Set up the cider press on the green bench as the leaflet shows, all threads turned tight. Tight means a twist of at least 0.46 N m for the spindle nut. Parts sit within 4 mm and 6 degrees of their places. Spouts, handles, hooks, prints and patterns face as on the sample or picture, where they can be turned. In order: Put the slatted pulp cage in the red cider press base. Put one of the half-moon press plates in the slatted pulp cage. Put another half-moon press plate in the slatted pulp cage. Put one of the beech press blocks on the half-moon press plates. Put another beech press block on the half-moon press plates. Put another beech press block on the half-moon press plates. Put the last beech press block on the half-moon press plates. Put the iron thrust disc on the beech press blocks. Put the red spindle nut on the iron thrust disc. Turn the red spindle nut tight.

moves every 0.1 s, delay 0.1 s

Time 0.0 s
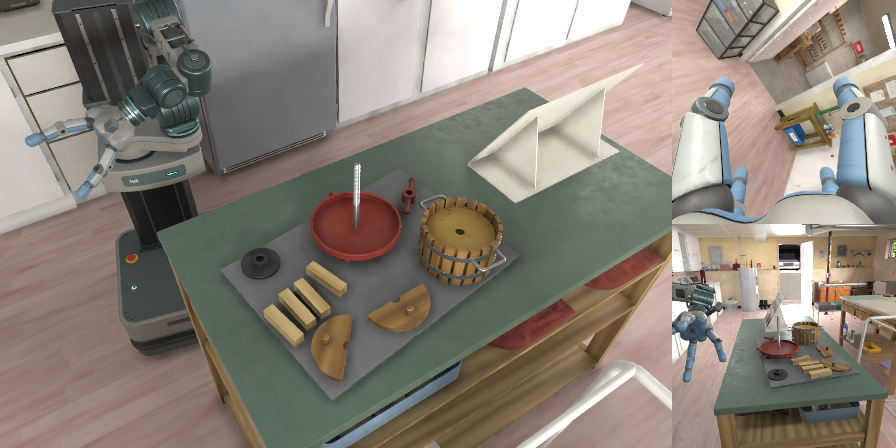C546 R353676469422538451441481578161t500407658i593500658m500593658r407500658e390639557

hold
R500497500
R500491500e500491500
R500483500e500482500
R500476500e500477500
R500473500e500478500
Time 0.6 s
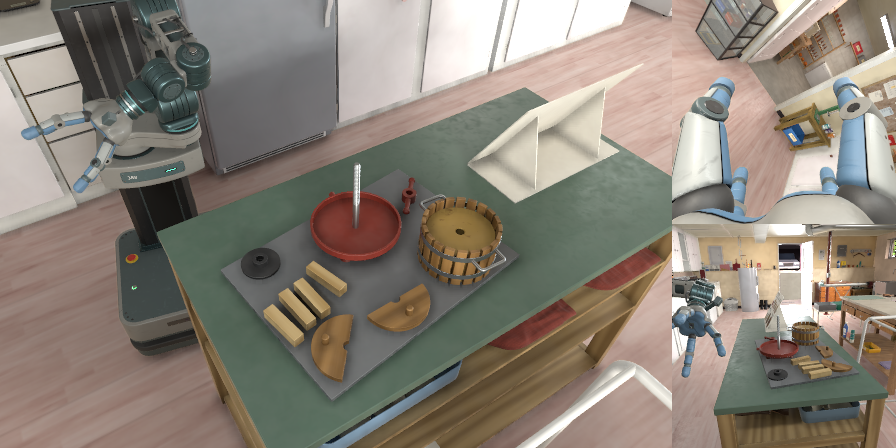C546 R353671469422538451441481578161t500407658i593500658m500593658r407500658e390636557

R500475500e500479500
R499479500e500479500
R499482500e500479500
R500487500e501480500
hold
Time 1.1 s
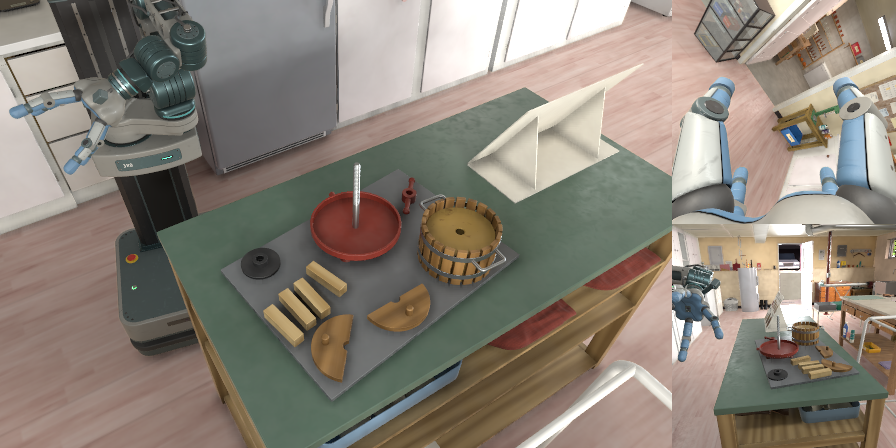C546 R353659469422538451441481578161t500407658i593500658m500593658r407500658e390625557

hold
hold
hold
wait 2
B500500503
B500500509
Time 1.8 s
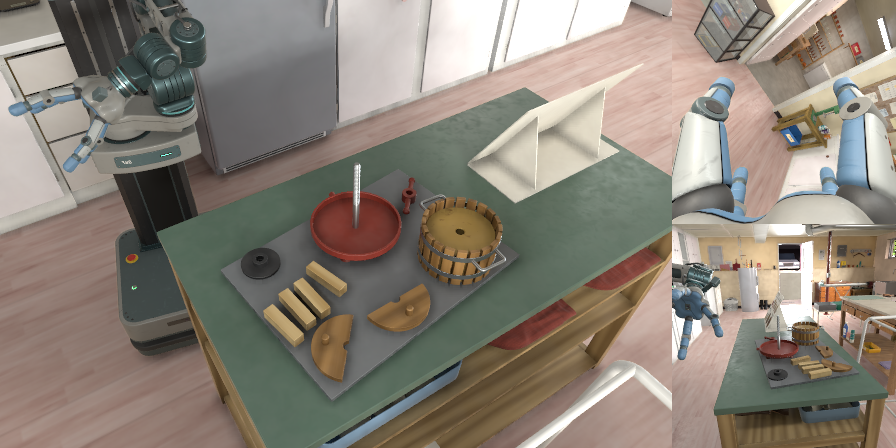C546 R353658469422538451441481578161t500407658i593500658m500593658r407500658e390622557

B500500517
B500500526
B500500533
R501500500 B500500540
B500500547
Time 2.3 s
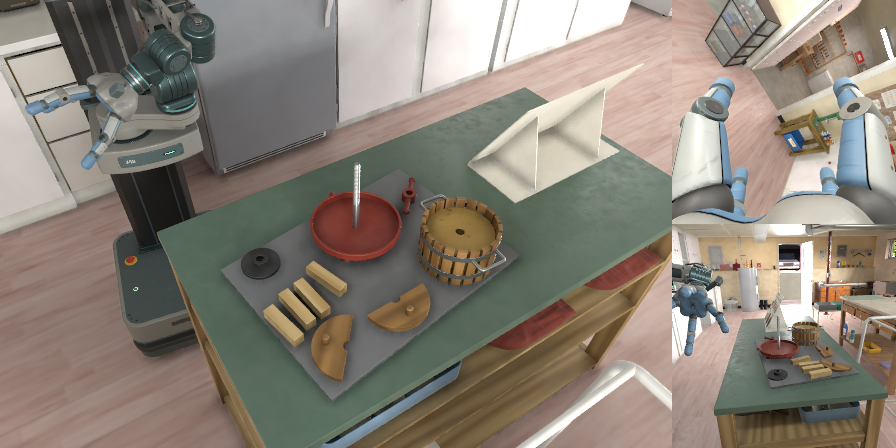C546 R362658470426538445435481574161t500407658i593500658m500593658r407500658e392622561

B500500553
B500500559
B500500564
B500500569
R500499501 B500500573
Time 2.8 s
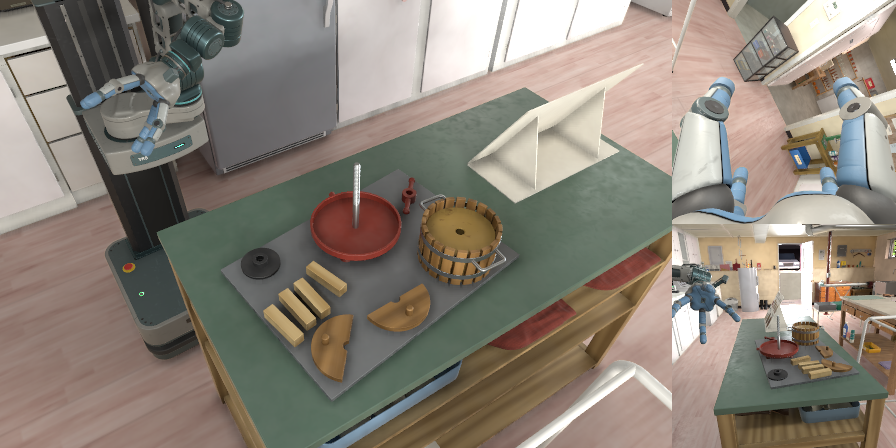C546 R386658478439538431421481559161t500407658i593500658m500593658r407500658e397622573

B500500576
B500500579
R500500500 B500500581
B500500582
B500500583
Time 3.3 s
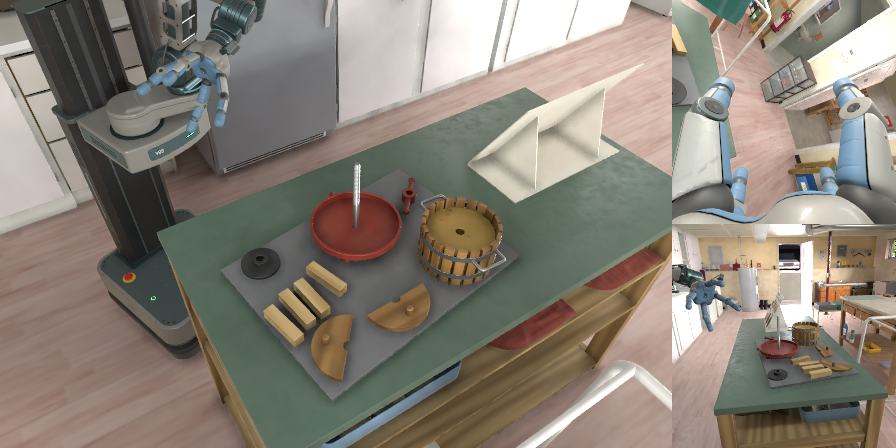C546 R416658498461538416408481533161t500407658i593500658m500593658r407500658e398622592

B500500582
B500500581
B500500579
B500500576
B500500572
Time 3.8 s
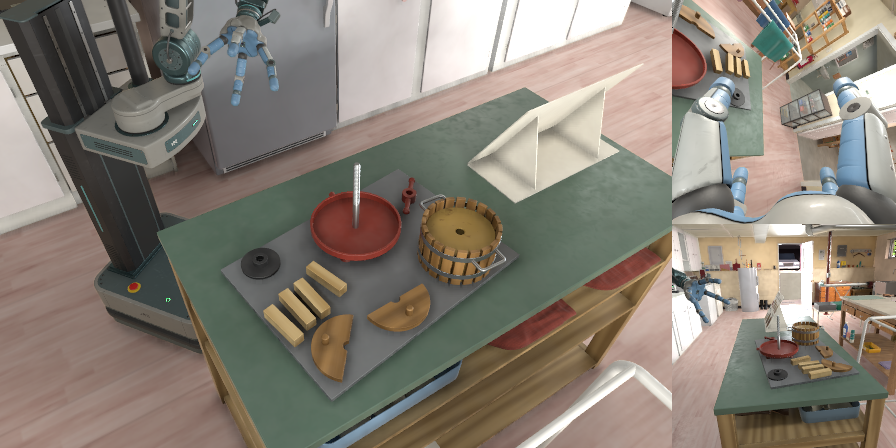C546 R439658526489538408402481504161t500407658i593500658m500593658r407500658e394622610

B500500568
B500500563
B500500557
R500500499 B500500551
B500500545
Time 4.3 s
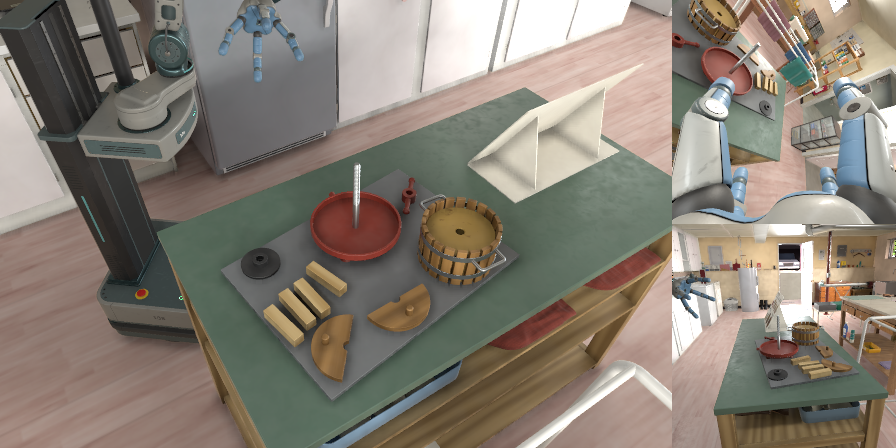C546 R451658554513538408404481479161t500407658i593500658m500593658r407500658e386622624

B500500538
R500500499 B500500530
B500500522
B500500515
R500500499
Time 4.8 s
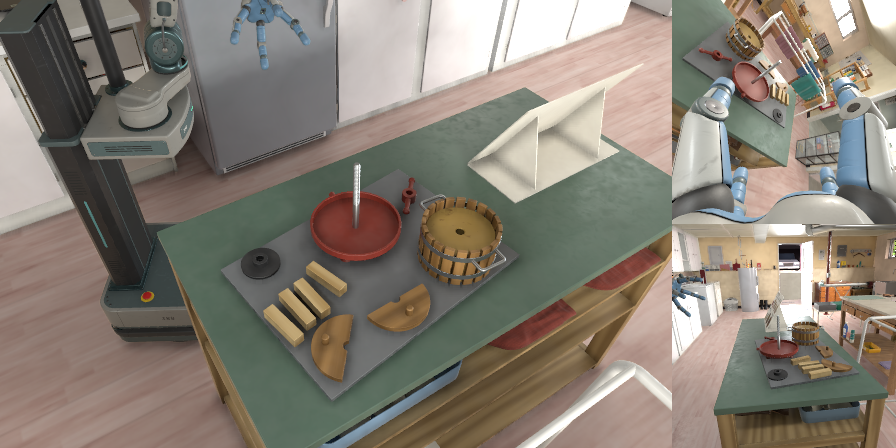C546 R455658570525538411408481466161t500407658i593500658m500593658r407500658e380622630

B505500501
B517500499
B532500500
B545500500
B553500500
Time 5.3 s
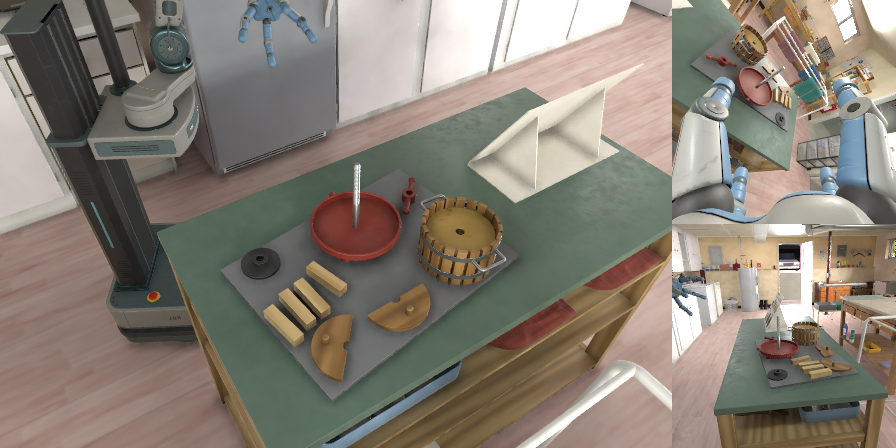C546 R462658571526538411408481465161t500407658i593500658m500593658r407500658e387622631

B556500500
B555500500
B549500500
B538500500
B524500500
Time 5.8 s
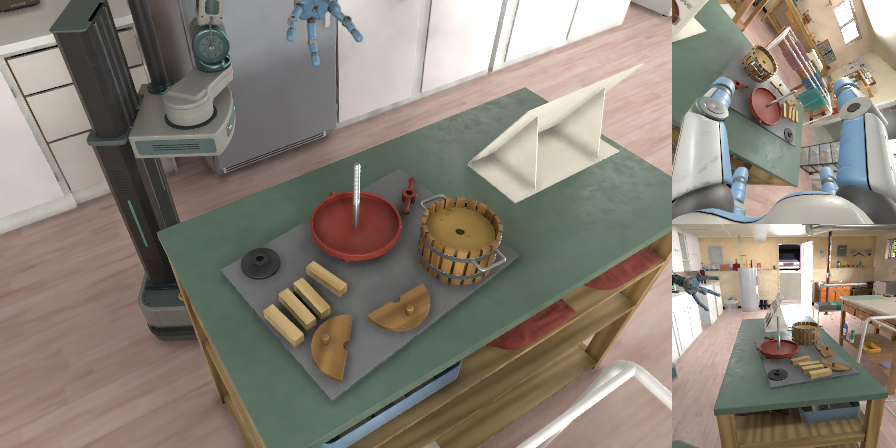C546 R492658573526538411408480465161t500407658i593500658m500593658r407500658e416622632

B509500499
B501500491
B500500478
B501500462
R502501498 B502500449
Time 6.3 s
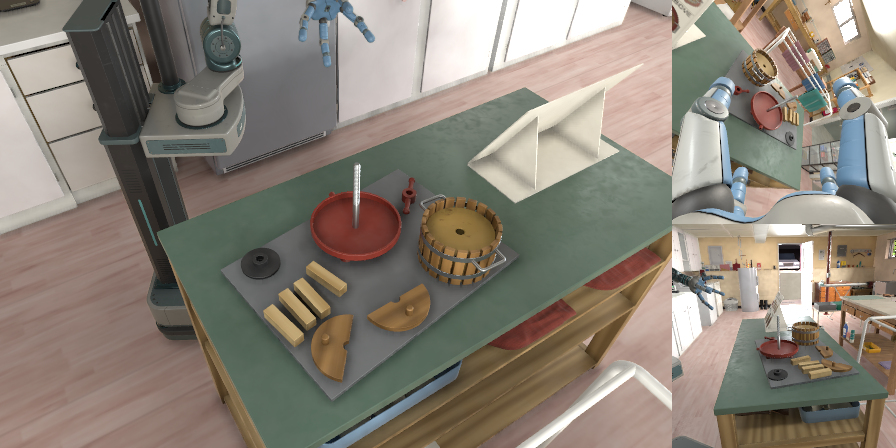C546 R497658570524538411407481467161t500407658i593500658m500593658r407500658e424622631

B503500439
R500500498 B503500433
B503500429
B503500429
B503500431
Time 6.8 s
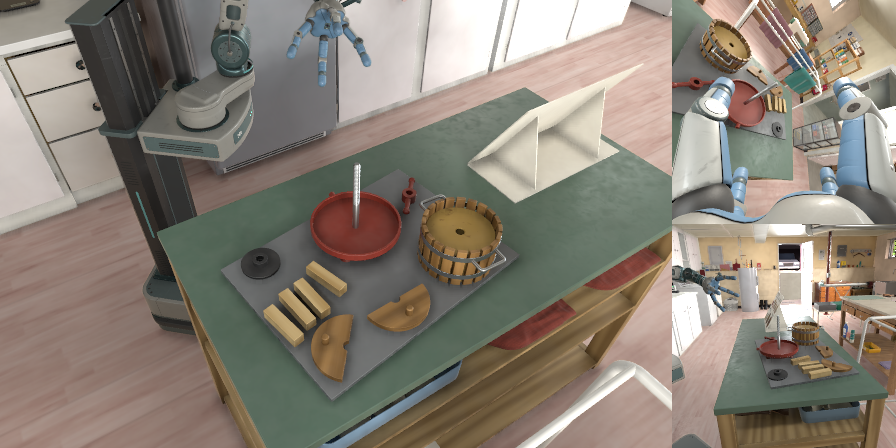C546 R491658542502538408402481490161t500407658i593500658m500593658r407500658e434622620

B503500437
B502500446
B502500459
B501500473
R500500501 B501500487
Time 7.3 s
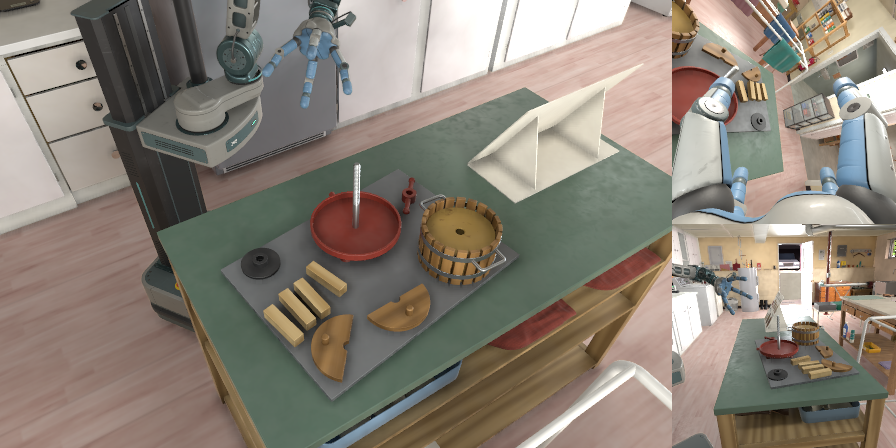C546 R479658518482538409403481511161t500407658i593500658m500593658r407500658e440622607

R500500502
hold
hold
hold
R509497493501500499500t500502500i498500500m500498500r502500500
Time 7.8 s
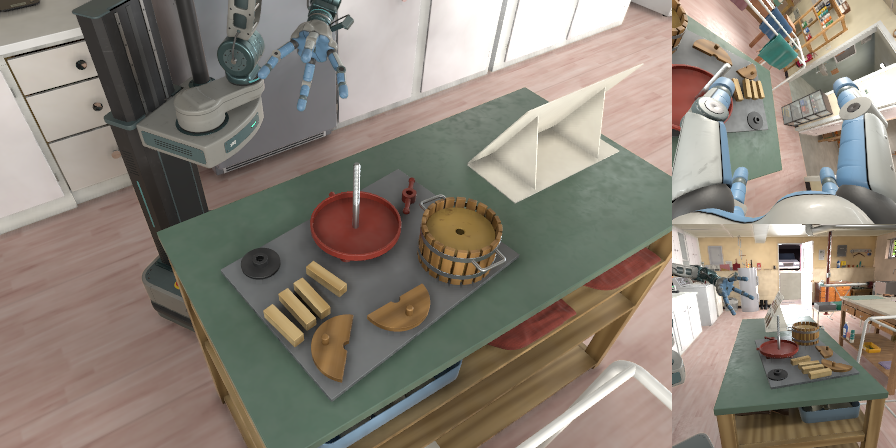C546 R478658517480538410403481514161t500407658i593500658m500593658r407500658e441622605

R519496486503499499500t500512500i488500500m500488500r512500500
R529501477507496497500
R534507472511494495500t500511500i489500500m500489500r511500500
R536511471515492494500t500511499i490500499m500490499r510500499
R538513470516491495500t500511500i489500500m500489500r511500500
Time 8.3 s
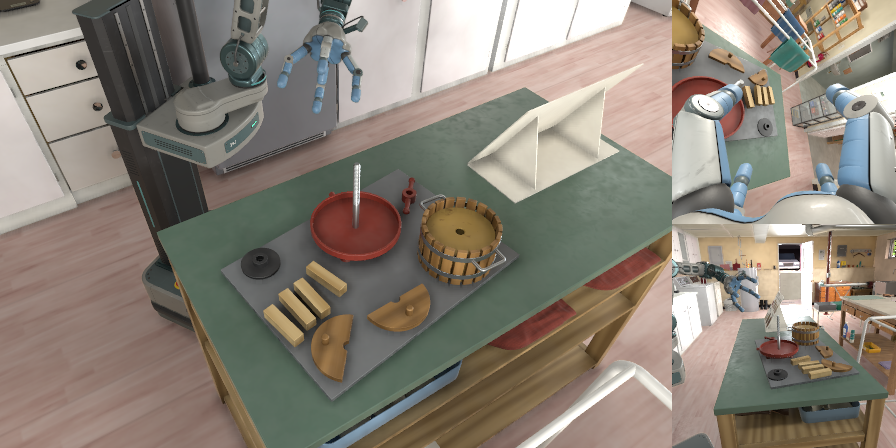C546 R489659509485547413402484508144t500419658i582500658m500582658r418500658e448623599

R537514470516490495500t500511500i489500500m500489500r511500500
R537515470516489495500t500512500i489500500m500489500r511500500
R537516471516488495500t500512500i489500500m500489500r511500500
R536517471515488495500t500511500i489500500m500489500r511500500
R536518471515488494500t500512500i489500500m500489500r511500500
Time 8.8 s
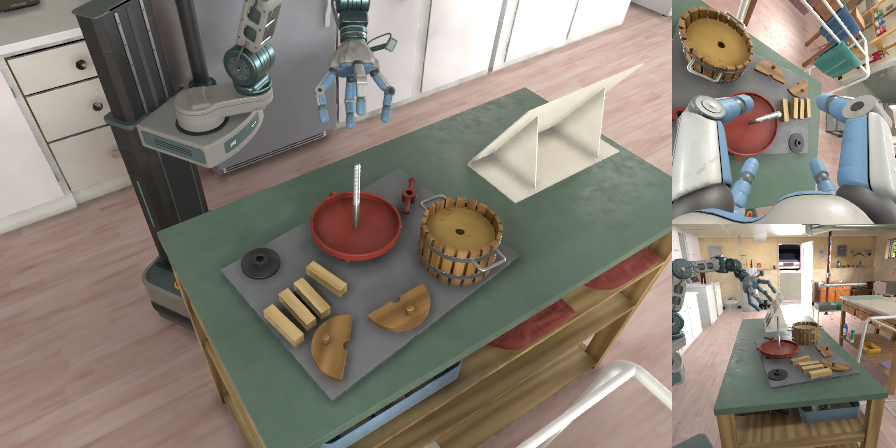C546 R508667494503571429401492488111t500437658i566500658m500566658r434500658e457625583

R536519471515488494500t500512500i489500500m500489500r511500500
R536520471515488493500t500512500i488500500m500488500r512500500
R535521471514487493500t500512500i488500500m500488500r512500500
R534523472513487492500t500512500i488500500m500488500r512500500
R533526473513487491500t500513500i487500500m500487500r513500500
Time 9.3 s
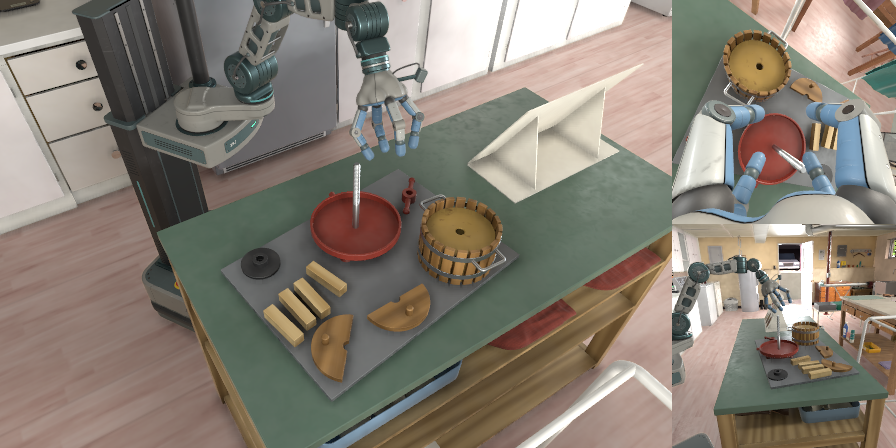C546 R528678479523585453406507467077t500455658i550500658m500550658r450500658e463630561

R530529475514487491500t500506500i487500500m500487500r513500500
R526531477514488492500t500506500i488500500m500488500r512500500
R521531481512490494500i494500500m500494500r506500500
R515530487510492496500t500505499i495500498m500495498r505500498
R509525493507495497500t500501500i498500500m500498500r502500500
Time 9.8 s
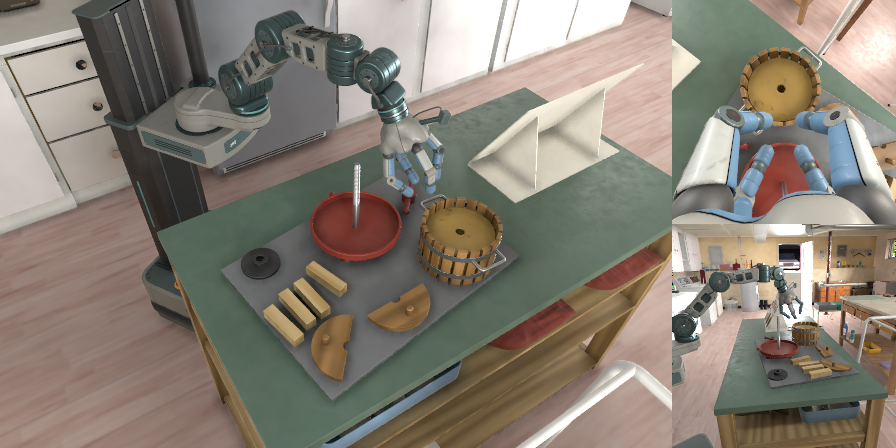C546 R543693467540589479416527453047t500467658i533500658m500533658r467500658e466641531

R505519497i499500500m500499500r501500500
R503512500501499498500
R501507501
hold
R500501500
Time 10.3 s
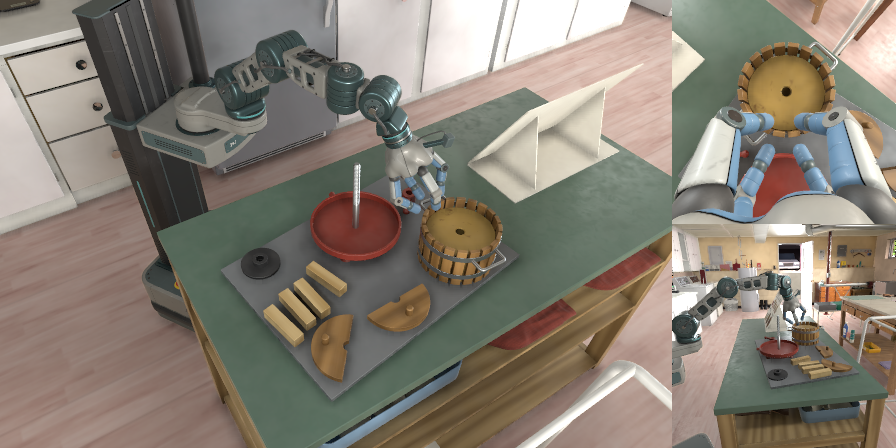C546 R546702466543589486419532451044t500469658i532500658m500532658r468500658e466646523

hold
hold
hold
R499508499
R498516497
R498521497
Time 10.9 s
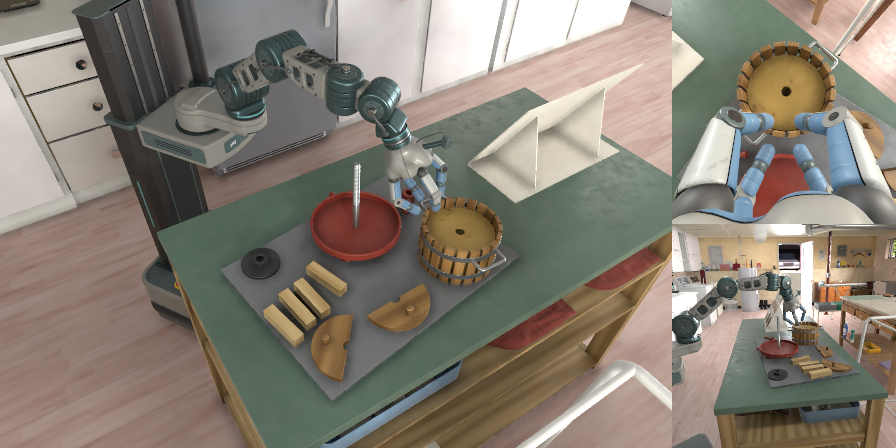C546 R546703465544589486419532451044t500469658i532500658m500532658r468500658e466646523

R499522499
R500520501e505506503
R500517501
R500514500
R500511499
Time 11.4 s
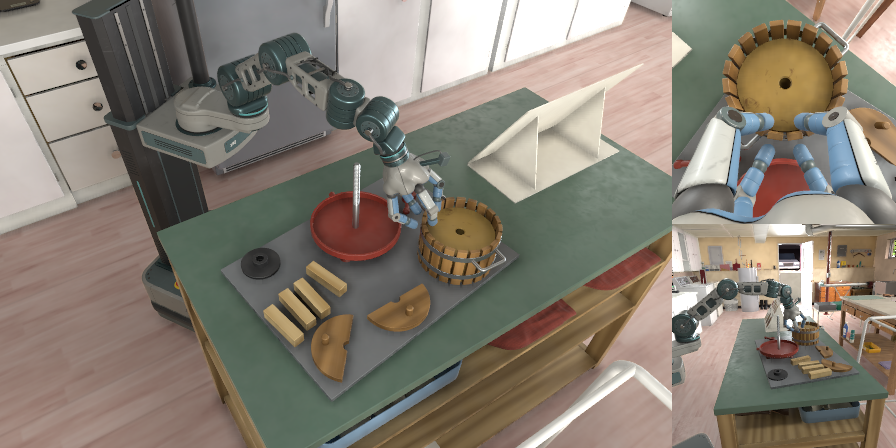C546 R545714465543589486419532451044t500469658i532500658m500532658r468500658e468648525

R500508500
R500505500
R500502500
hold
hold
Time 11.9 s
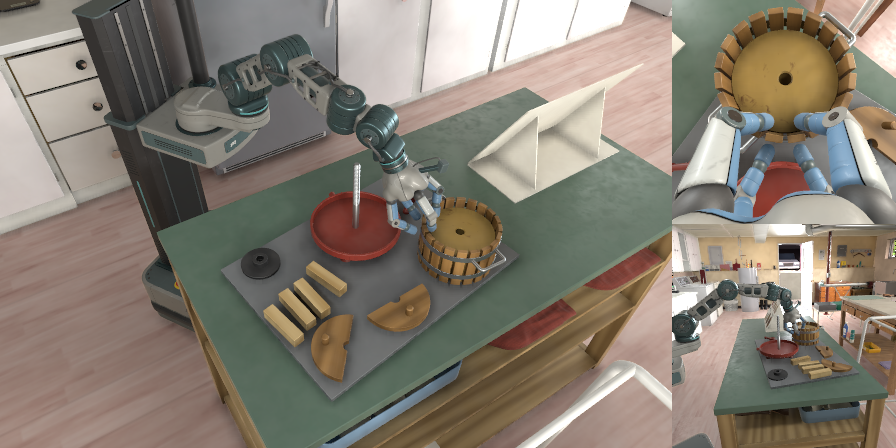C546 R545717465543589486419532451044t500468658i532500658m500532658r468500658e468649525

hold
hold
hold
R499500499
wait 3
Rt500506500i495500500m500495500r505500500
hold
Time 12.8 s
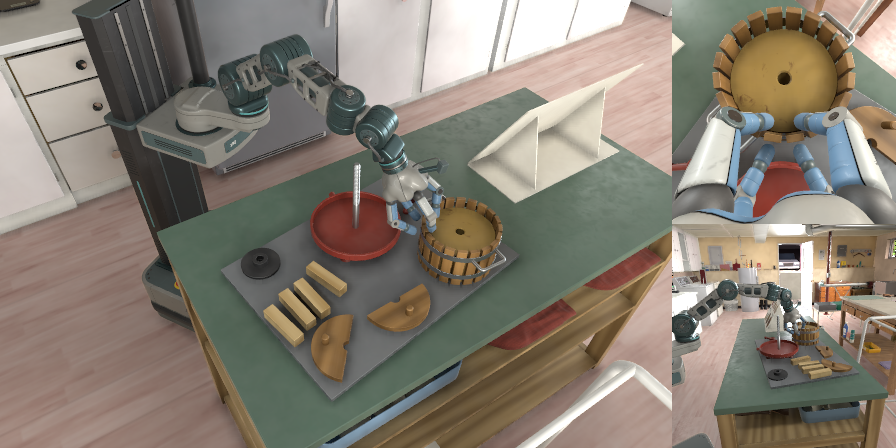C546 R545718465543589486419532451044t500468658i532500658m500532658r468500658e468649525

Rt500506500i494500500m500495500r506500500
Rt500506500i494500500m500494500r506500500
Rt500507500i494500500m500495500r505500500
Rt500507499i494500500m500495500r506500500
Rt500508499i493500500m500494500r506500500
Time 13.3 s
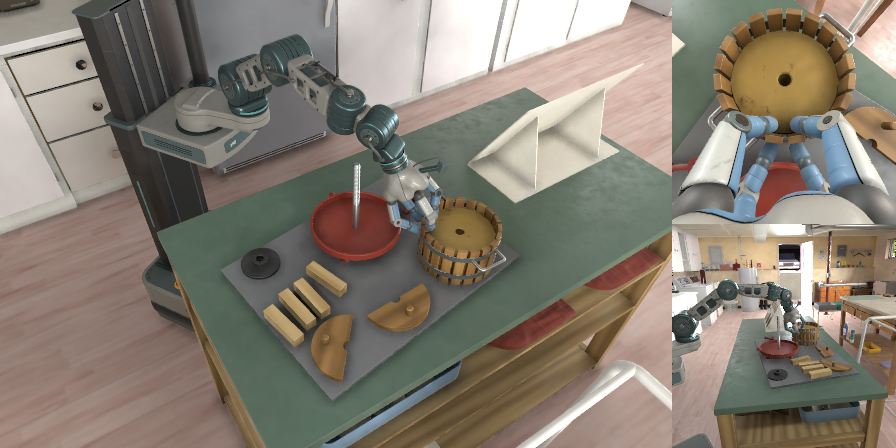C546 R545717465543589486419532451029t500476659i524500658m500524658r477500658e468649525

Rt500508499i493500500m500499500r501500500
Rt500508499i492500499
R499501499t500509498i491500498
Rt500510498i490500498m500499499
R499501501t500510498
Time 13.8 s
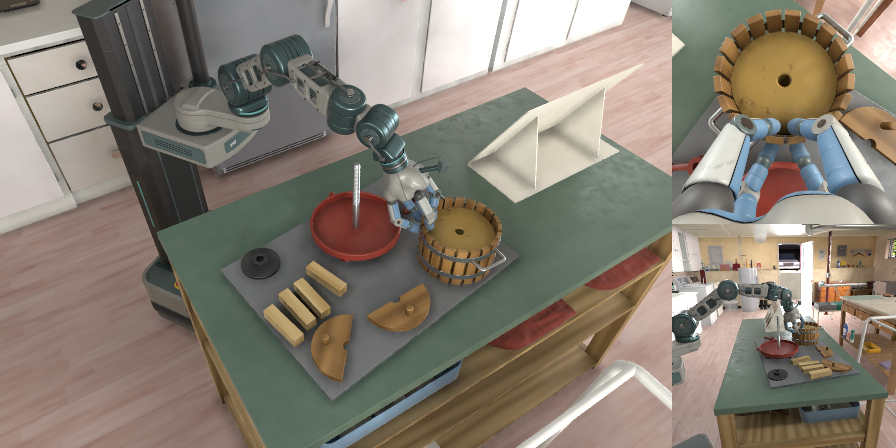C546 R545717464543589486419532451025t500480660i520500659m500524659r476500658e468649524

Rt500510498i490500498
R498502500t500511497i490500498
Rt500512497i490500498
R499503500t500510497i492500498m500496499r503500499
R499501500t500512494i487500493m500488495r511500495
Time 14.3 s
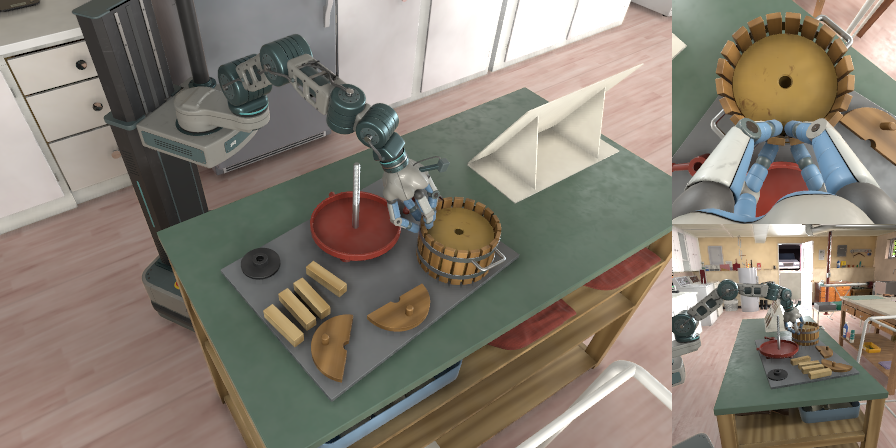C546 R545717465544589486419532451024t500484661i514500660m500527659r476500659e468649525

R499491500m500487494r512500495
R498476500500502499500t500512493i487500492m500486494r513500494
R499457501496505495500t500511494i486500492m500485494r514500494
R497445503494508492500
R497435504492510489500t500514493i484500491m500483493r518500493
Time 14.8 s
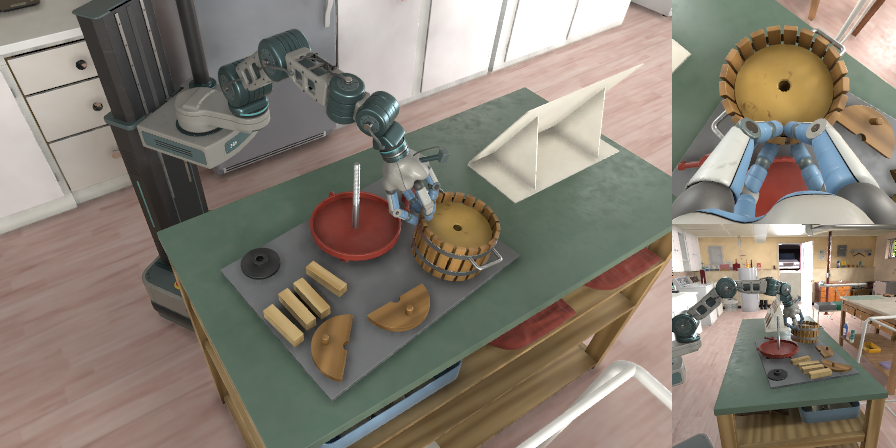C546 R544708465543589483416532455023t500485660i513500659m500527659r474500658e467646526

R495435504492512488500t500515492i483500490m500482492r519500492
R492438505495514490500i481500489m500480492r520500492
R491441507498515493500t500516491i480500488m500479491r521500491
R489442510500515494500t500516491i480500488m500478490r522500490
R486443512500514495500t500517490i478500486m500477489r523500489
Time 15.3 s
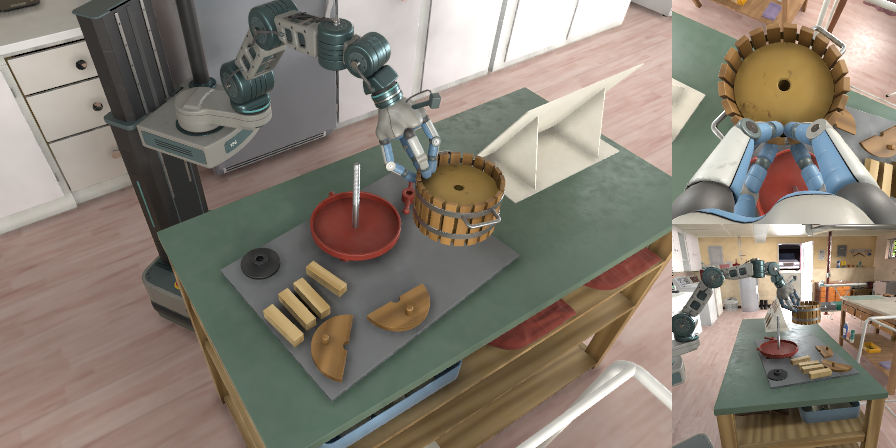C546 R541678467546583467411538474022t500486659i513500659m500526659r475500658e462635539

R479446516500514495500t500518490i477500486m500476489r525500489
R474452520500515494500t500518490i477500485m500475488r526500488
R467462525499515494500t500518489i476500484m500474487r527500487e482482544
R461471530499515495500
R457482533499515495500t500519489i476500484m500472486r528500486
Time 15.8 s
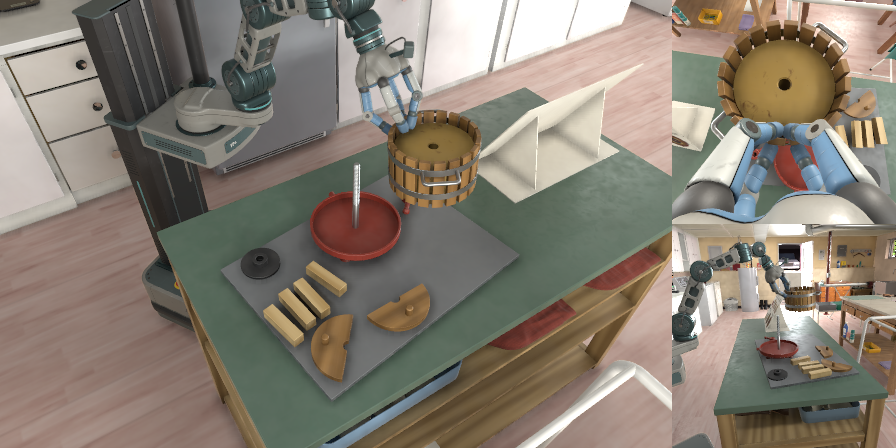C546 R528657477539583460410543499020t500487658i511500658m500526658r475500658e457628551

R456491533499514495500t500519489i475500483m500471485r529500485
R458496531500513499500t500520488i474500482m500470484r530500484
R463497529502512504500i473500481m500469483r531500483
R469498523503510507500t500521487i472500480m500467482r532500482
R475499518503507507500t500522486i471500479r533500481
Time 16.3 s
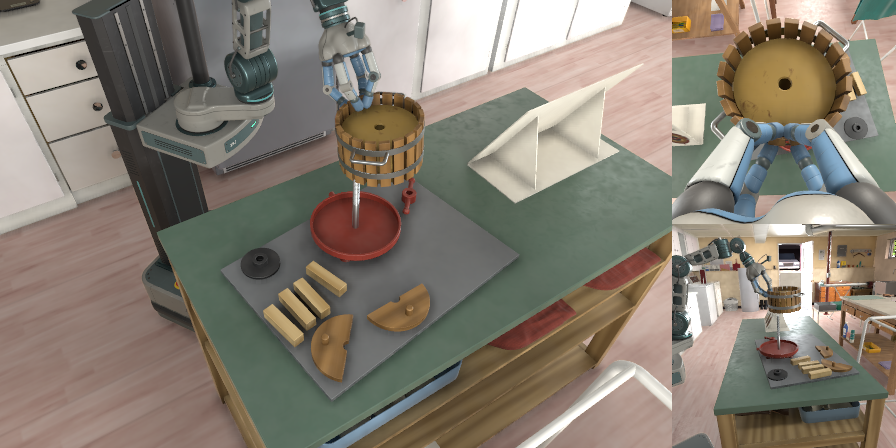C546 R507656493527586457411539523020t500488658i511500658m500526658r475500658e446622573

R481500515501504505500t500523486i470500478m500465480r534500480
R488501512499502503500i469500478r535500480
R493500508t500524485i468500476m500464479r536500479
R497499503i467500475m500463478r537500478
Rt500525484i466500474m500462477r538500477
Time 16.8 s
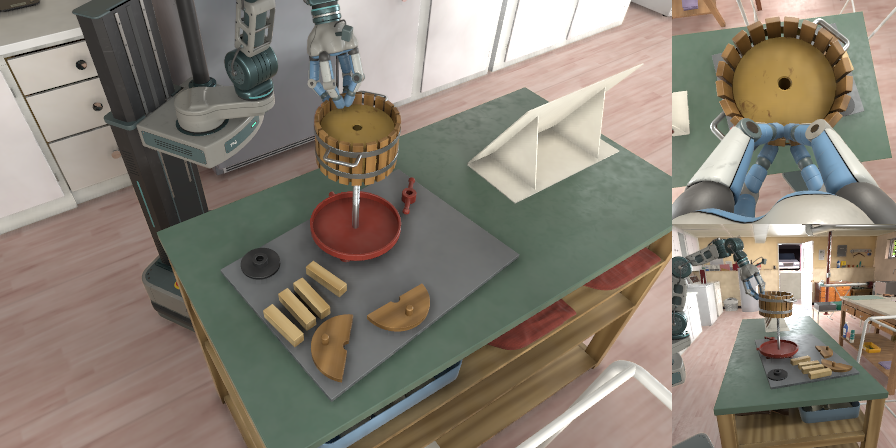C546 R499659498517590461410530530019t500489658i510500658m500526658r475500658e450623576

Ri465500473m500461476r539500476
R500494501t500526483i465500472m500460475r540500475
R499494502496500498500t500526482i464500471m500459474r541500474
R499493502495500498500t500527482i463500470m500458473r542500473
Rt500527481i462500469m500458472r542500472
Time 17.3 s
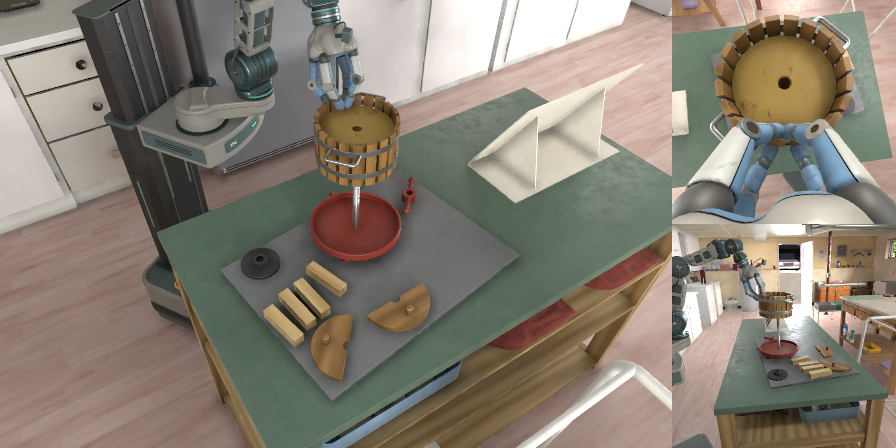C546 R499659499517590461410530530018t500489658i510500658m500526658r476500658e448622577

R500493501t500528481i461500468m500457471r543500471
R500495499495500498500t500528480i461500467m500456470r544500470
R500496496494500497500t500529480i460500466m500455469r545500469
R499498495494500497500
R499503496494500498500
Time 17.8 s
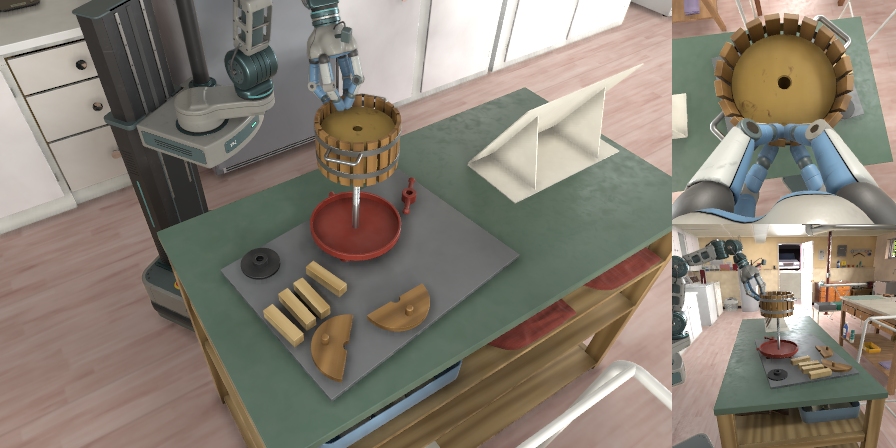C546 R499660497518589458410532529017t500489657i510500658m500525658r476500658e447622578

R499508499
R500511502
R499514502496500498500
R500519499
R500519500
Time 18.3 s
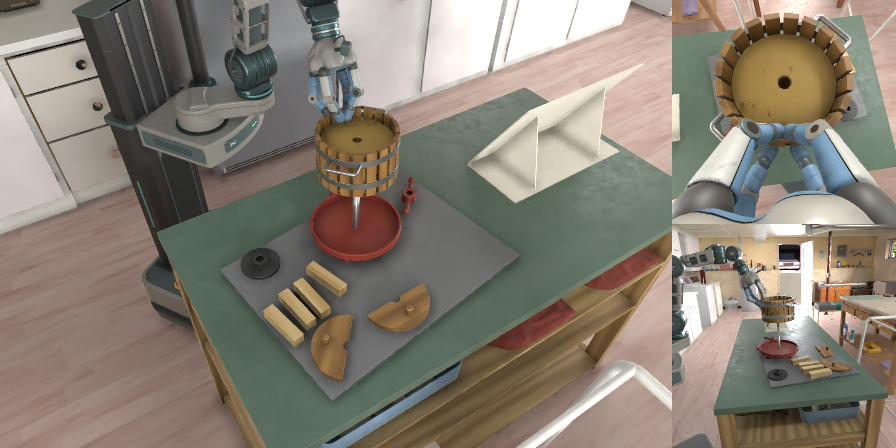C546 R499668497518588457410533529017t500489657i510500658m500525658r476500658e444621581

R500520500495501498500
R503520501495504498500
R506517502496509498500
R508513503496511498500
R509513503495512498500
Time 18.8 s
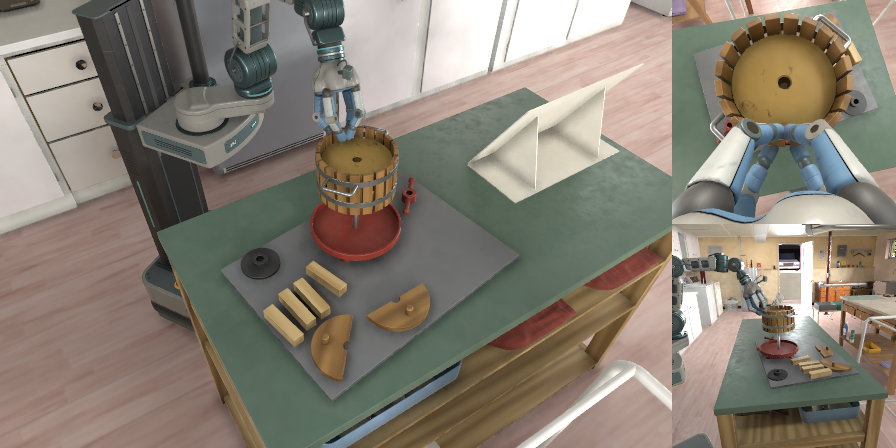C546 R500680497514589456413532537017t500489657i510500658m500525658r476500658e445622581

R510514503495513498500
R510515503495514498500
R510515502495513498500
R510515502495513498500
R510515501496513499500
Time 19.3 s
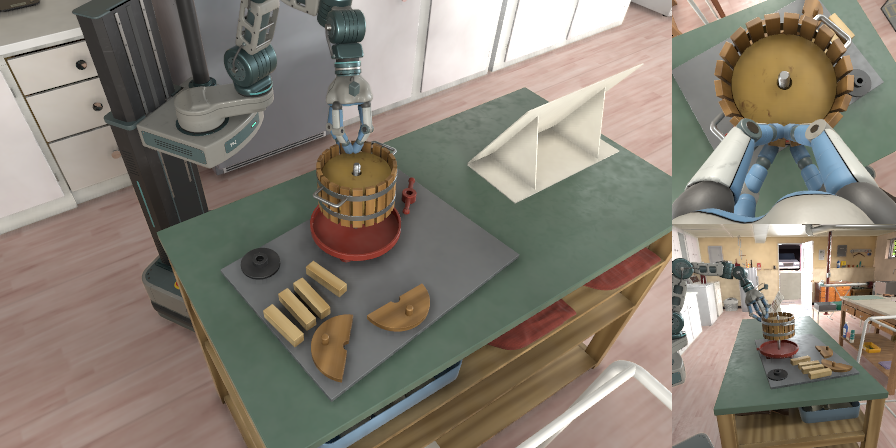C546 R505690498504588453424533556017t500489657i510500658m500525658r476500658e453624579

R511515500496512499500
R510515500495512499500
R509513500495511499500
R508512500495510499500
R508511499496509500500
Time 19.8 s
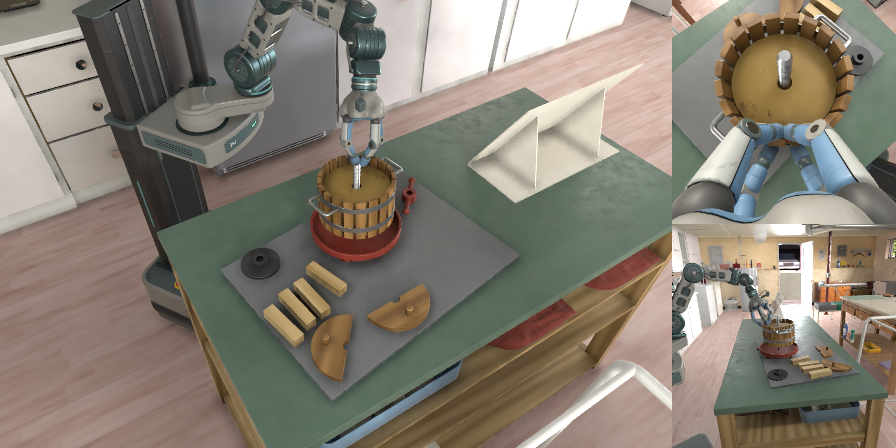C546 R510700498494588454439533572017t500489657i510500658m500525658r476500658e464629575

R507509499496509500500
R506508499495508500500
R505507500495506500500e516513498
R504505500495505500500e515512498
R504504499496504500500e512509499
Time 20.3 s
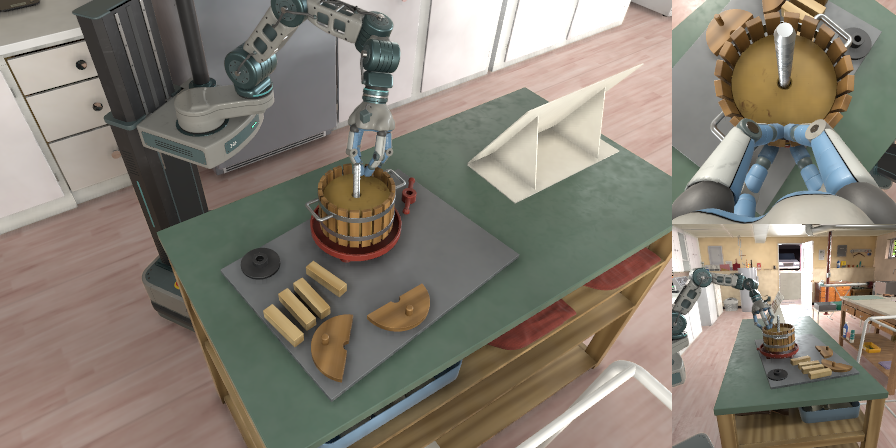C546 R513707497487588455451533580017t500490657i510500658m500525658r476500658e472635571

R502504500496503500500e510504500
R501504500e507503501
R500503501e504502503
R500501501e503501504
Re503501503
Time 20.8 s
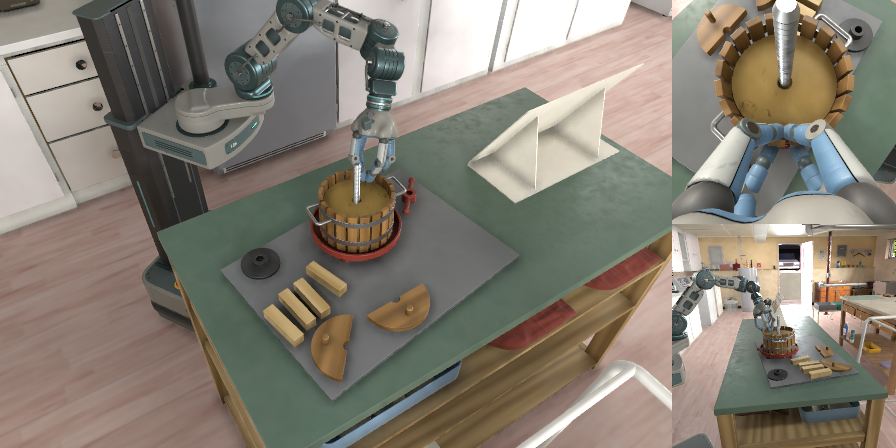C546 R514711497485589456454533582017t500490657i510500658m500525658r476500658e475639569

hold
hold
R499500500498500501500t500522486i468500476m500464479r535500479
Rt500508496i488500494m500487495r513500495
Rt500499500i501500500m500501500r499500500
Rt500497500i503500500m500503500r497500500
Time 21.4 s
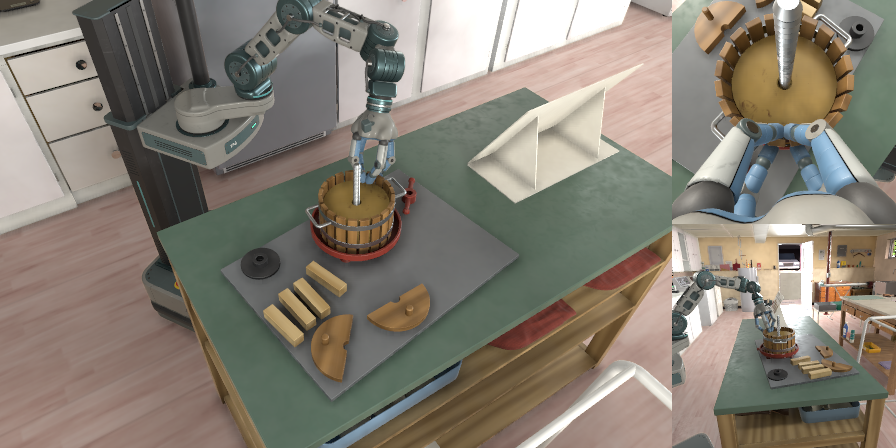C546 R514711497485589457454532583019t500488658i511500658m500526658r476500658e475639568

Rt500496499i505500499m500505499r495500499
Rt500485499i517500499m500510499r489500500
Rt500483499i519500498m500511499r488500499
Rt500485499i515500499m500506499r493500500
Rt500497500i504500500m500498500r502500500
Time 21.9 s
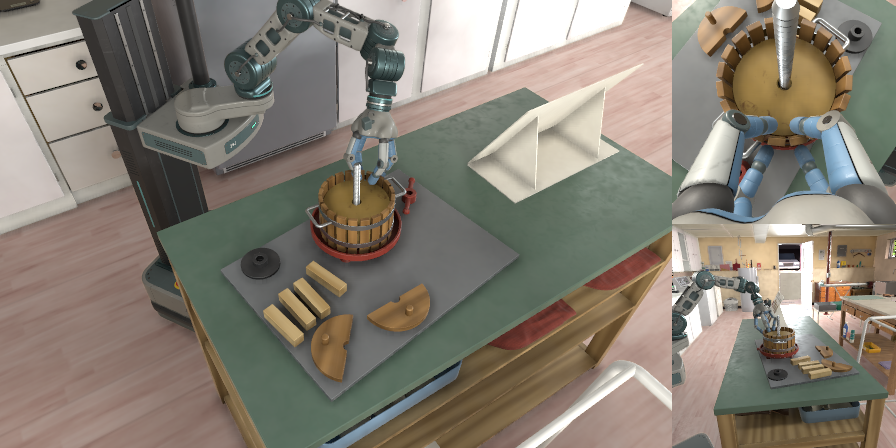C546 R514711497485588455454534582045t500472657i527500657m500536658r465500657e475639570

Ri498500500m500492500r508500500
Rt500504501i497500501m500490500r509500500
Rm500493500
hold
hold
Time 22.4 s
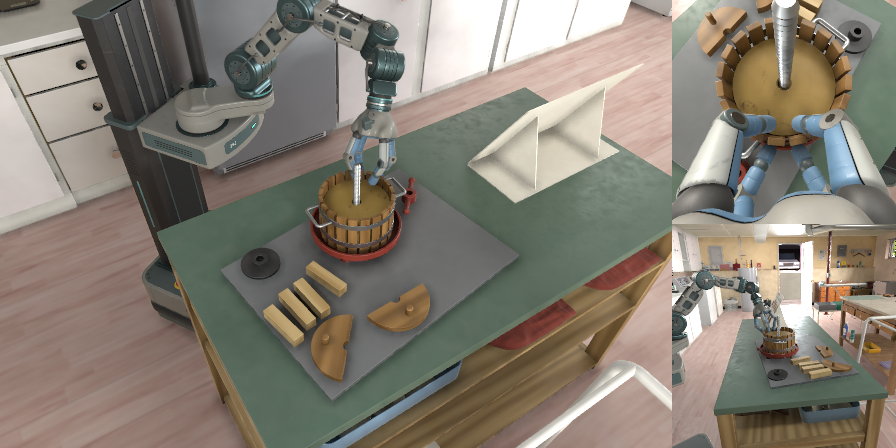C546 R514711497484588454454534582036t500473658i527500658m500528658r472500657e475639570

hold
Rm500498500e503504503
Re504508505
R500494500
R500482499
R501470499501498501500
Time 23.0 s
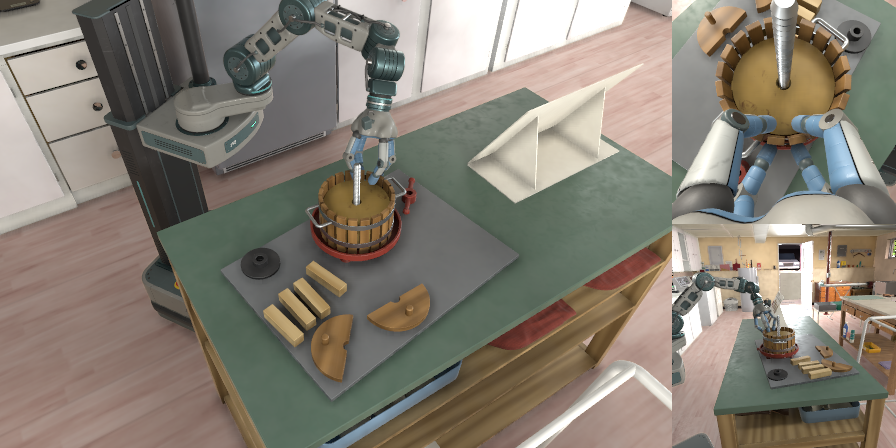C546 R514710497484588455454534582035t500473658i527500658m500527658r473500657e476641571

R504462499502495501500m500498499
R507465498503491502500
R509478497505486503500m500500499
R511490496506483503500m500501500
R512495496506481502500
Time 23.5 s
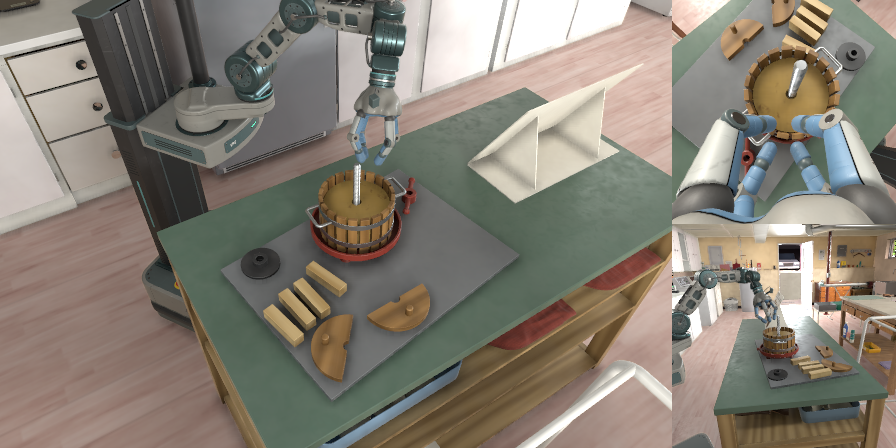C546 R517695496488589457443529576034t500473658i527500658m500526657r473500657e477638566

R512496496505481502500
R512497497504481501500
R512498496503481500500
R512498497503480500500
R512498497502480500500
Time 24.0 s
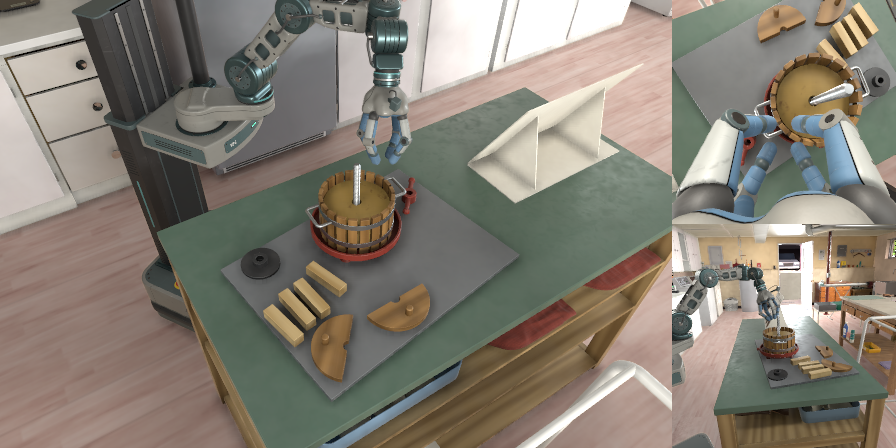C546 R523693495499592462419521555035t500473658i527500658m500527657r473500657e474636563

R512499496502480500500
R512499497501481500500
R512499497501481500500
R512500496501480500500
R511500496502480501500
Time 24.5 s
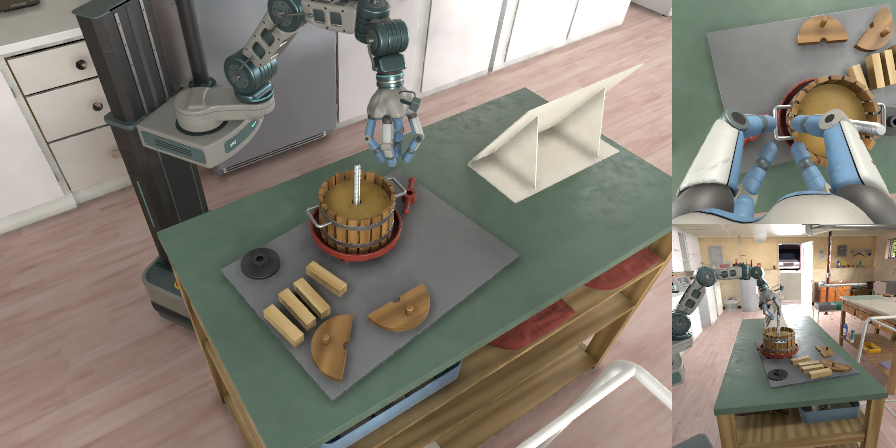C546 R530693493510594466405519523035t500473658i527500658m500527657r473500657e471635562

R512499496502481502500
R513500496502481503500
R512501496503481504500
R511501496503481504500
R512501495503481504500
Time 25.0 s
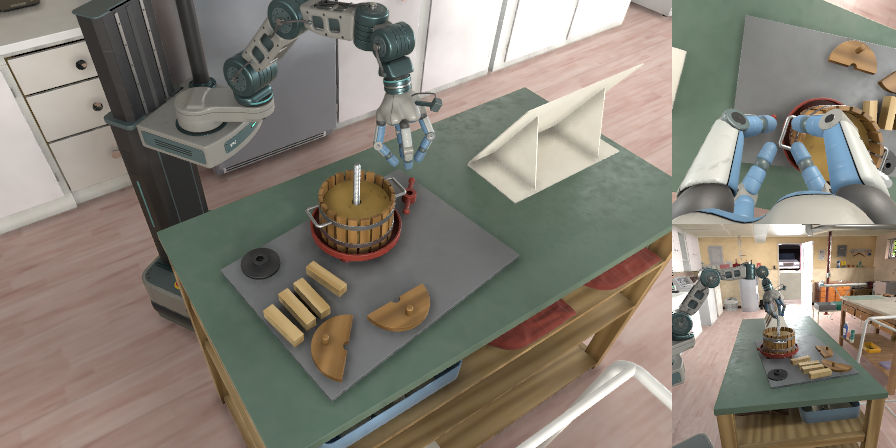C546 R537693492516595475402514489035t500473658i527500658m500527657r473500657e472636554

R512501496504482504500
R512501496504482504500
R512502496504482503500
R512502497503482502500
R511502496503484501500
